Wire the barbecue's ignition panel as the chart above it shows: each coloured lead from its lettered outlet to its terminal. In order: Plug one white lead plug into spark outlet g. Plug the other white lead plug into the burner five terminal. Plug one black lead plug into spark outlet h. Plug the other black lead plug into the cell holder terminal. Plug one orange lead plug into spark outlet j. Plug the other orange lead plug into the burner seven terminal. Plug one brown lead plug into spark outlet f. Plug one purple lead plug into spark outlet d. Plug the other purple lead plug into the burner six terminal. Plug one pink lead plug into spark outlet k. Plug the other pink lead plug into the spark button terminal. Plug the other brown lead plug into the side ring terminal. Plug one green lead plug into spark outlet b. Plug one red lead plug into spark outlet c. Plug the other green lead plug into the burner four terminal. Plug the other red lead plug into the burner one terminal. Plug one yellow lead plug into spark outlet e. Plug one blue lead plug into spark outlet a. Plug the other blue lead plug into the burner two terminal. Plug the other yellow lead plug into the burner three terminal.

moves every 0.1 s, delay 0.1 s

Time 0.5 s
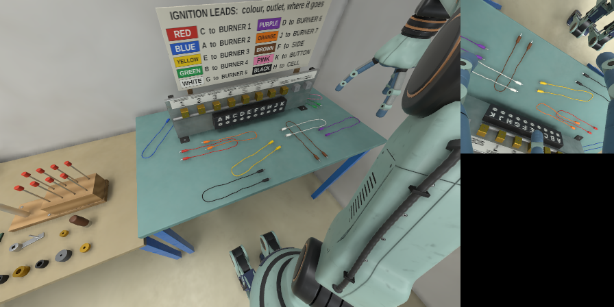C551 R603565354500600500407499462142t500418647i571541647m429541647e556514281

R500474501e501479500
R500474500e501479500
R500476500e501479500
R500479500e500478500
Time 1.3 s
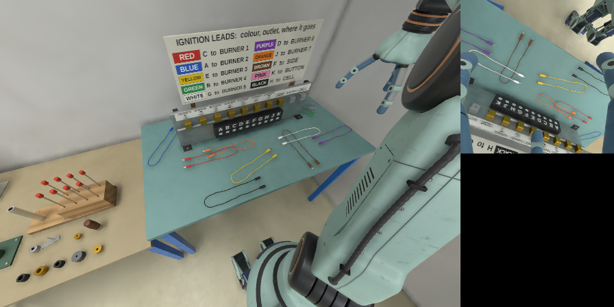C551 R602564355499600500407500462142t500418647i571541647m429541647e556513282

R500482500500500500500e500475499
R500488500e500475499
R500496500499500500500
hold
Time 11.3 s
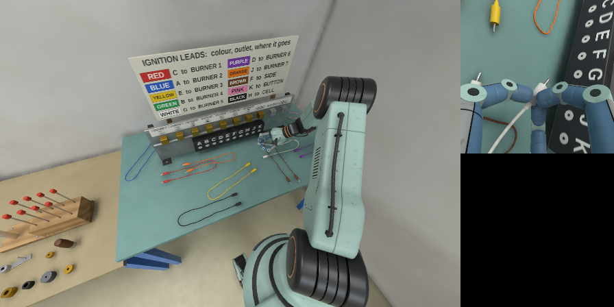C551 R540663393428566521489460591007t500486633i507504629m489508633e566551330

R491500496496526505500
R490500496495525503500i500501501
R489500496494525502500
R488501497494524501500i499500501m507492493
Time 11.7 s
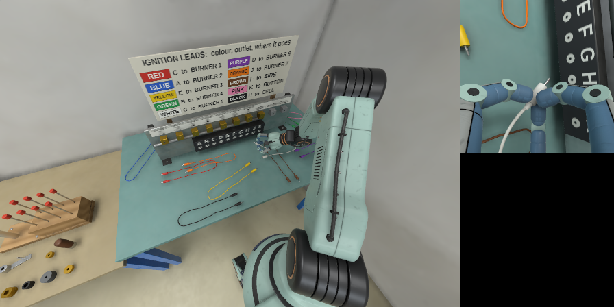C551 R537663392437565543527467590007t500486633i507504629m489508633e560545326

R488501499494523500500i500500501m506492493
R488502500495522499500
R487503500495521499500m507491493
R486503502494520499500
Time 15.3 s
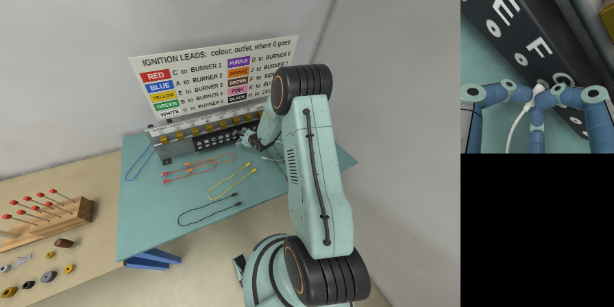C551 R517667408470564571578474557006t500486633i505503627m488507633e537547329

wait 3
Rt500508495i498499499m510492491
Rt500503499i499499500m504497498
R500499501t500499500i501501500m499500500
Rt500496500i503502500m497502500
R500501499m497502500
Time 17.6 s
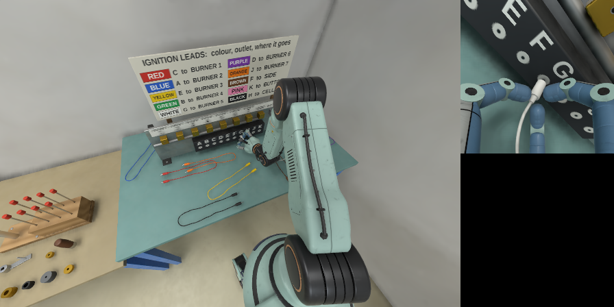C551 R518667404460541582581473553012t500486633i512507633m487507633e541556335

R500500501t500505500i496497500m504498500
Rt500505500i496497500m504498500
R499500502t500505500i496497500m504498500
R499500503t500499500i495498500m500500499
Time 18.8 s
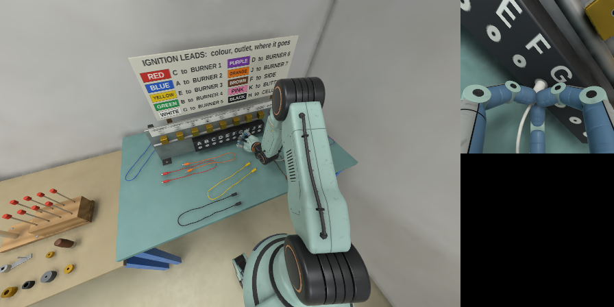C551 R517667407460542582581474553004t500490632i505504632m488507633e540556335

R497500508
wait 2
R498500505t500503499i499499499m504497498
R500500501t500499500i499500500m501500500
R500500500t500498500i502501500m498501500
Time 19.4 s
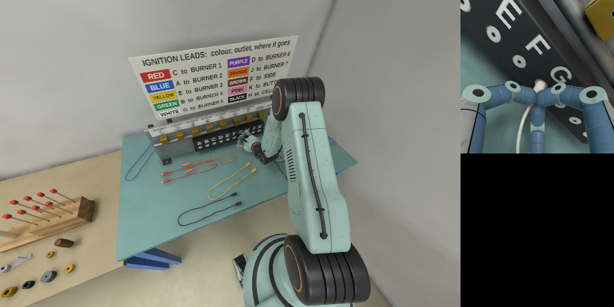C551 R517667407460541582581473553004t500490632i505504632m488507633e540556335

R500500499t500499500i501500500m499501500
R501498497t500497500i503501500m497502500
R503495494t500495500i507504500m496502500
R506490489t500491500i511506501m494503500
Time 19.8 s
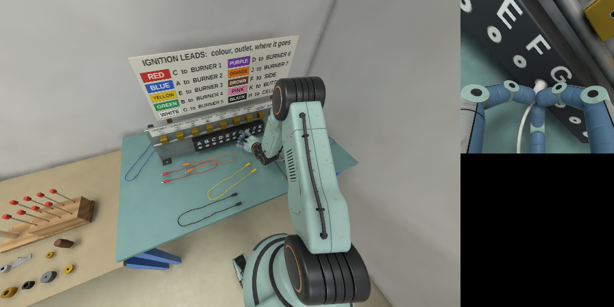C551 R517666406460541582581473552008t500487632i507504632m487508633e541555334

R509487483i510505501m496502500
R515484477499497500500
R521485474498494500500i503502500
R523489480499490500500
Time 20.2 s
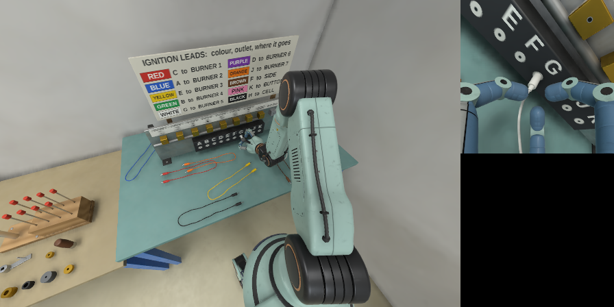C551 R522660398458542581579474555024t500480632i517510633m482511633e547547330

R521494487500487500500
R520498492501485499500
R519499494502483498500
R519500495502482498500
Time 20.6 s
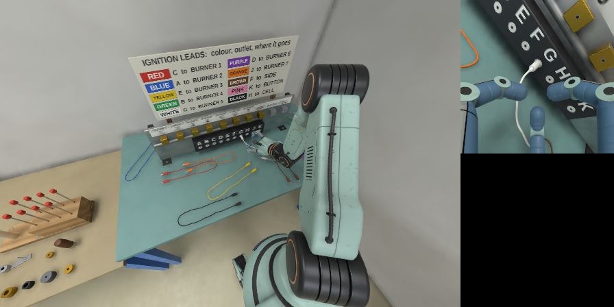C551 R531658392444542572567473569025t500479632i518511632m482511633e559547328

R518501495502481497500
R518501496503481495500
R517501497504480494500
R516502498504478492500
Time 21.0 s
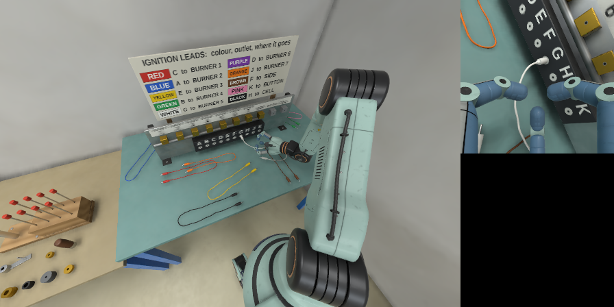C551 R538658389428543555544466583025t500479632i518511632m482511633e569550328

R516503499504478491500
R516503499504477489500
R515503499503477488500
R514503499503478487500
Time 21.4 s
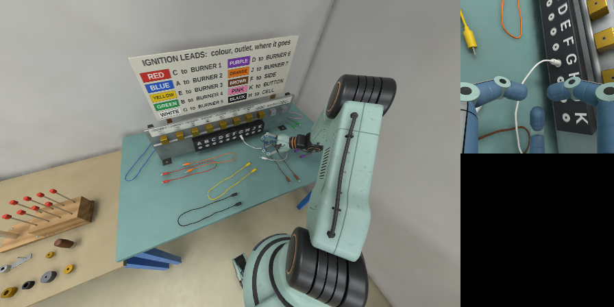C551 R545659388420551532509457590025t500479632i518511632m482511633e573553328

R513504499503478486500
R512505500502478486500
R512505501501478485500
R512506501500478484500
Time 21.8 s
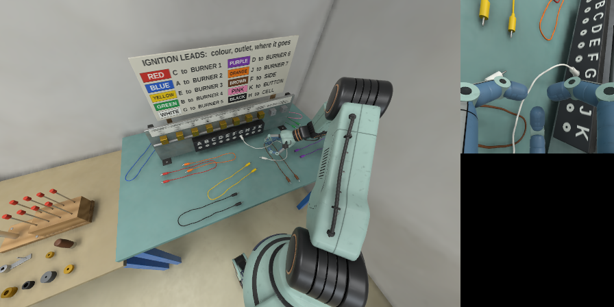C551 R551662387425566508470455584025t500479632i518511632m482511633e572555330

R510507500500479484500
R510510500499480484500
R509512500499481485500
R508517500498487489500
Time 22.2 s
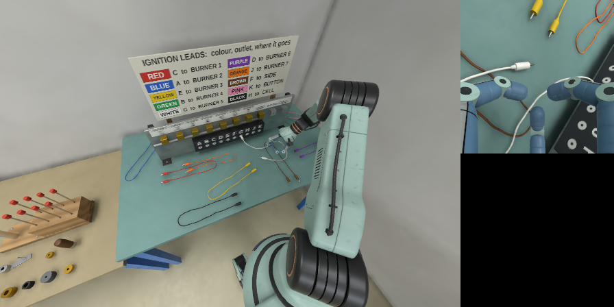C551 R556666387443581487436467569025t500479632i518511632m482511633e568558333

R506520500498494494500
R504514500
R501505500
R500500500500500500500
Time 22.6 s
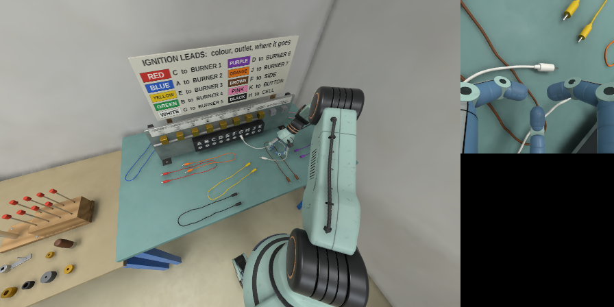C551 R559672386451585480428473564025t500479632i518511632m482511633e568563335

hold
hold
R494502497500507500500
R487504494500514500500
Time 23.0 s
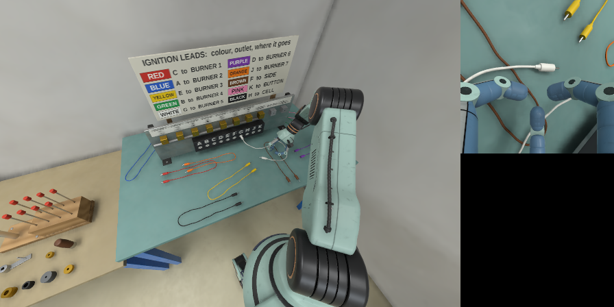C551 R558672386450585482430473567025t500479632i518511632m482511633e567562335

R486505492500516500500
R488505493500516500500
R490505495500516500500
R491505496500516500500
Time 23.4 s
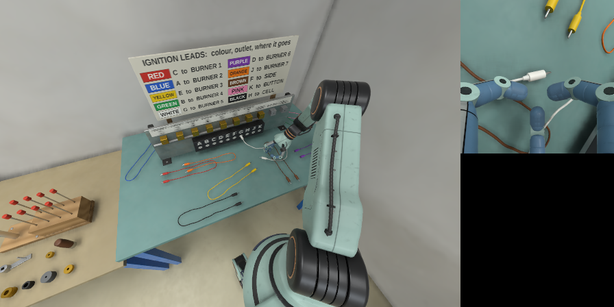C551 R552675384448585494448474582025t500479632i518511632m482511633e566556332

R492506495500515500500
R493506496500515500500
R494506497500515501500
R495505497500513501500
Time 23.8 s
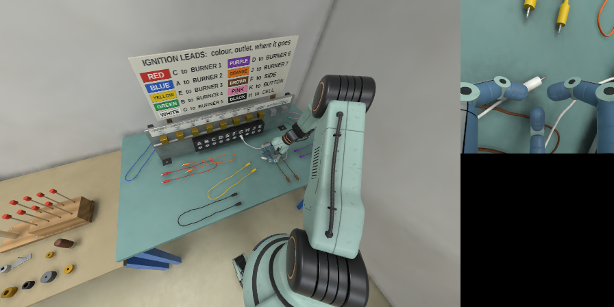C551 R549677382447585506469474591025t500479632i518511632m482511633e565553331

R497505498500510500500
R497505499500506500500
R497505499500503500500
R498505499
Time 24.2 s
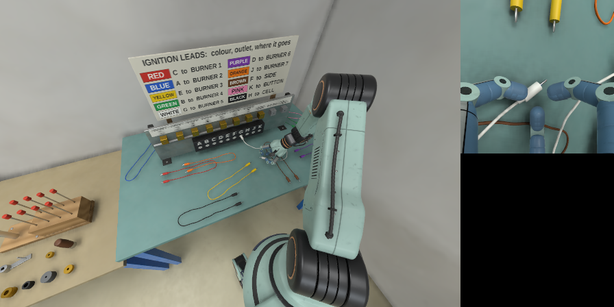C551 R548679382448585512478474594025t500479632i518511632m482511633e564552331

R500505500
R500504500
R500504500
R500505500t500501500m501499500
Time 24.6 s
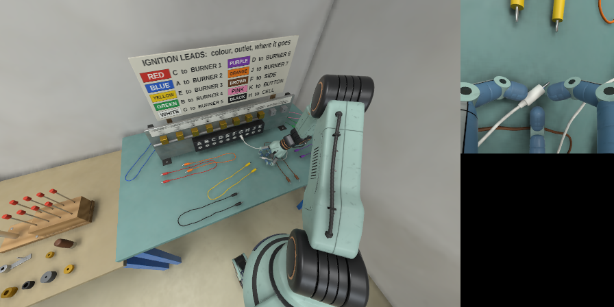C551 R548681381448585512478474594025t500479632i518511632m482511633e564553331

R500505500t500503499i497498499m503498498
R500503500t500505500i496497500m504497500
R500503500m504497500
R499504500t500504501i497498501
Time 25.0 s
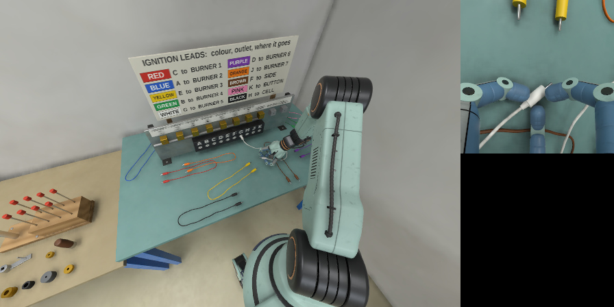C551 R548682382449585512478474594017t500483632i515509632m485509632e564554332

Rt500503500i496498500m504497500
R499503501t500504500i500500501m504497500
R499500501t500500499i498499499m502499499
R499497500t500502498i495497497m504497496
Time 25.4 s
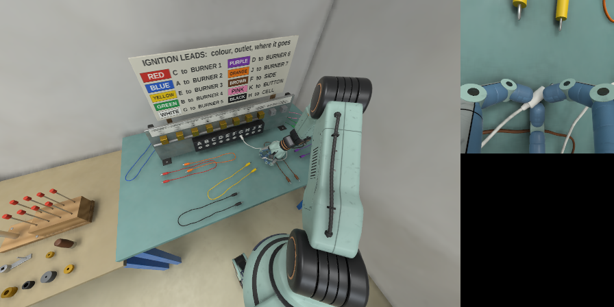C551 R548682382449585512478474594013t500486632i514508633m488508633e564554332

R499493500m504497496
R500489500t500504498i495497497m505497496
R501486500i497498499m505496497
R501484500t500505498m506495496
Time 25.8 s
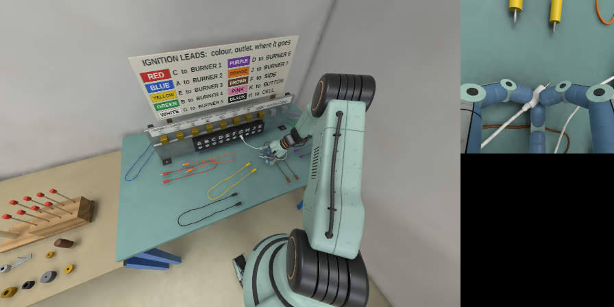C551 R548678382448585512478474594009t500486632i509505630m489508632e564551330

R500483500
R499483500t500505497
R499490500m506494495
R500497500
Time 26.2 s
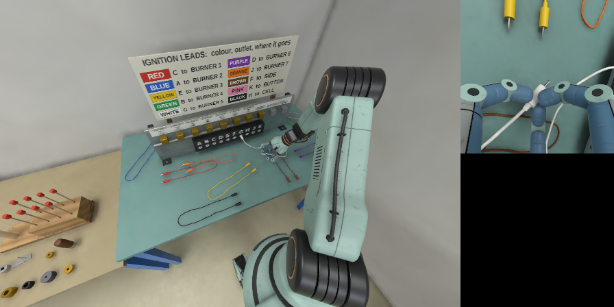C551 R548672382448585512478474594008t500486632i508505630m489508632e563547327

hold
hold
R497489499501503498500
R492478499502507495500i500500501m505493495
R482473498503513490500
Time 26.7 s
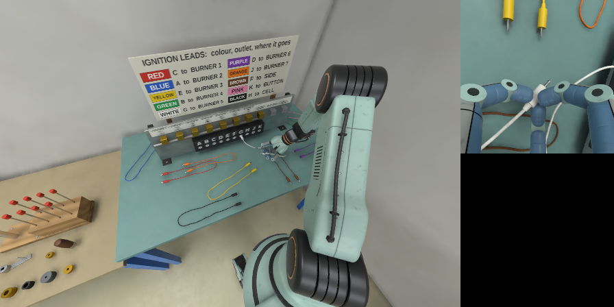C551 R547669381451586514481473594008t500486632i508505630m489508632e560542324

R474472498503519487500
R469473498504522487500t500506496i499500501m506492494
R467477498506522488500i498500500m507492493
R465481498508521489500i499500501m506492494
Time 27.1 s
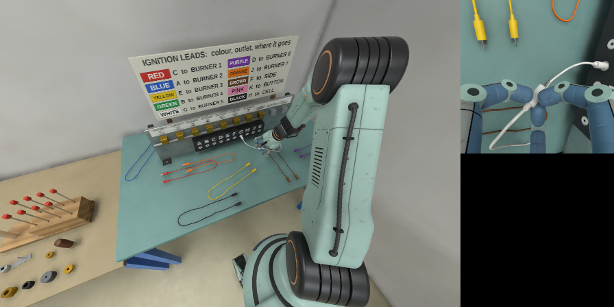C551 R536657381473592530503469595008t500486632i508505630m489508633e545527311

R465483498510521491500i499500500m507492493
R463483500512520494500t500505496i500501501m506492494
R462484503513519495500i501501501
R460485506516518497500
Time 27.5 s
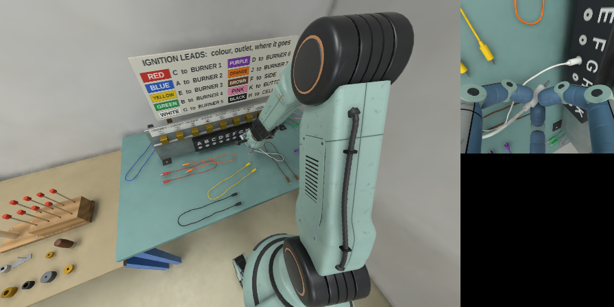C551 R522650382497587549526453585009t500486632i508505630m489507633e532523303

R457485511518517500500
R454487520518515502500t500506496i500500501m506492493
R455491527516512503500t500507495i499499500m507492492
R466496529511506503500i498499499m508491492
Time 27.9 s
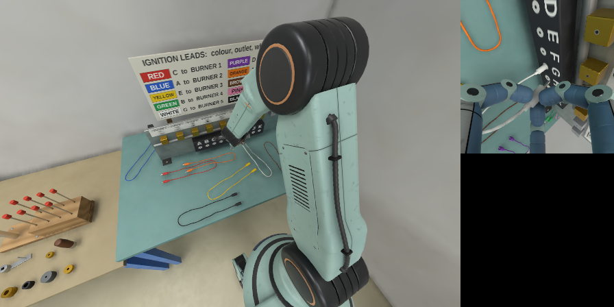C551 R503644389511572568544435562009t500486632i509506631m488507632e518527304

R480500527506502502500t500508494m509491491
R492500517503500501500i497498499
R498500506t500507495i499499500m507491492
Rt500506496i500500501m506492493
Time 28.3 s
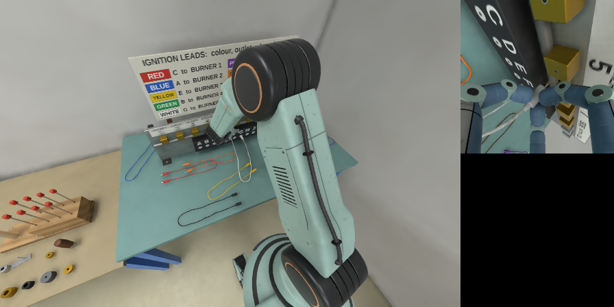C551 R495643398512567573548431555009t500486632i509506631m488507632e515531307

Rt500505496i501501501
Rt500506496
R500500500500499501500
R497499500501496503500
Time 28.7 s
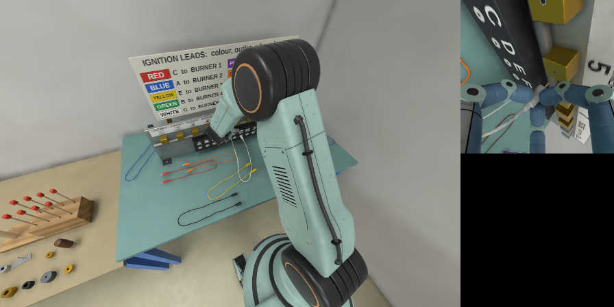C551 R496643398512567574548431555010t500486632i509506631m488507632e515531307

R494498500501494505500
R495499501500496504500
R497500503
R498500505
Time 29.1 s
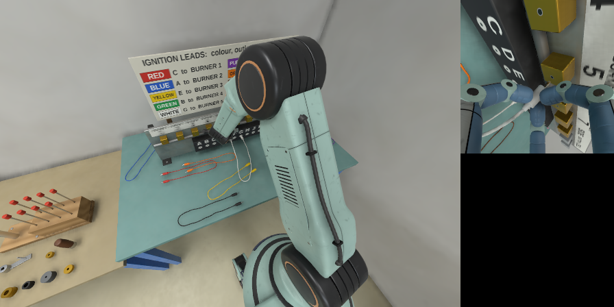C551 R493643398504566575548433557010t500486632i510506631m488507632e517530307

R498500505
R498500504
R499500504
hold
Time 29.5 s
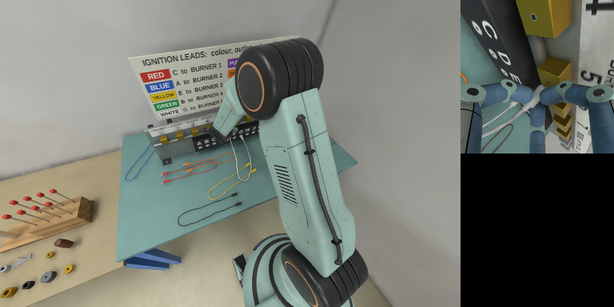C551 R493643400504567574548433557010t500486632i510507631m488507632e516531308

Rt500505497i499498498m505494495
R499499501i497498498m506494495
Rt500506496i495497496m508493494
Rt500507495i495497496m508493493
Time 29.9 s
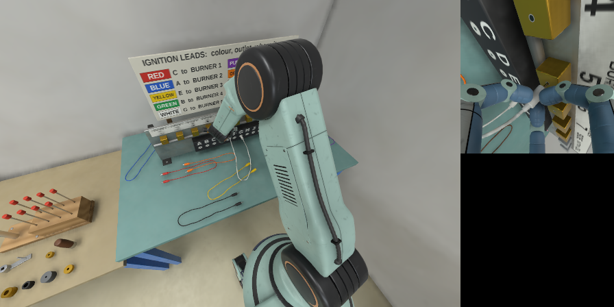C551 R492643401504567574548434557009t500486632i509505630m488507632e516531308

Rt500508495i496498497m509492492
Ri498498499
R499500504i499499500
R498500506i499499501
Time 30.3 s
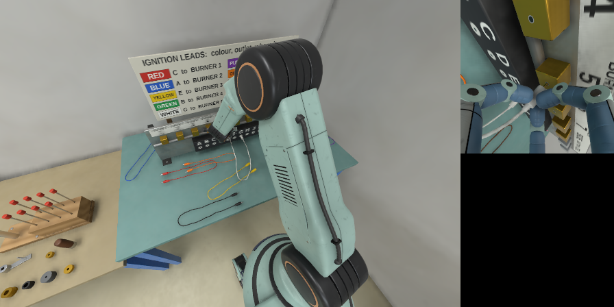C551 R492643401504567574548434557007t500486632i506504628m488507632e516531308

R498500506
R499500505i500500502
R499499504
Rt500506496m507494495
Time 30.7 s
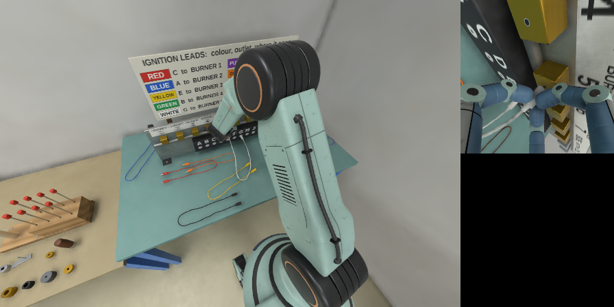C551 R492643402504567574548434557007t500486632i506503628m488506632e516532309

Rt500502498i500500501m503498498
Rt500499500i501501500m499501500
Rt500497500i503502500m497502500
hold
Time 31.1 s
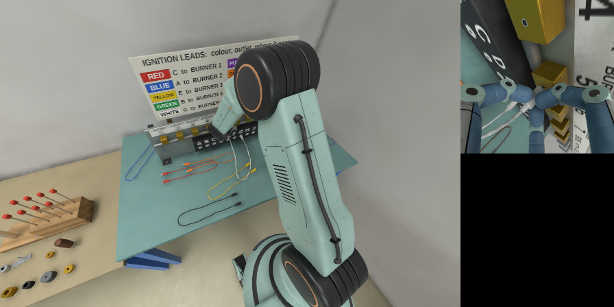C551 R492642403504567574548433557008t500485632i506504628m487507632e516532309

hold
Ri504502502
R501500498i505503503
R502501498501499501500i505503504
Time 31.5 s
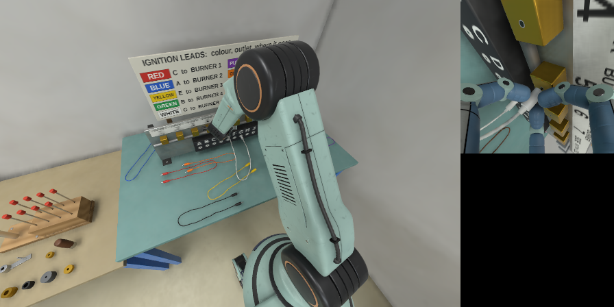C551 R492642403504567574548433557014t500483632i510506628m485508632e516532309

R503501496506497502500i504502503
R504501495512495504500
R503501493515493505500
R502501493515493506500
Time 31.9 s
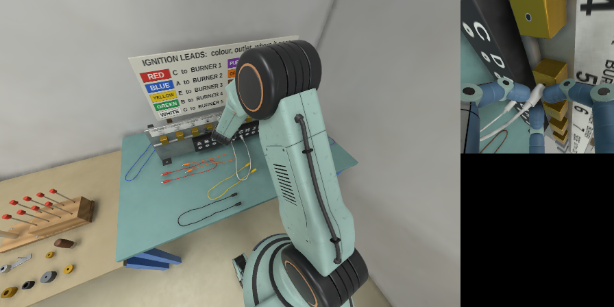C551 R493643401497557582548429551018t500482632i514508632m485508632e517532310

R501501493514493506500
R501501494513493505500
R501501496509495503500
hold
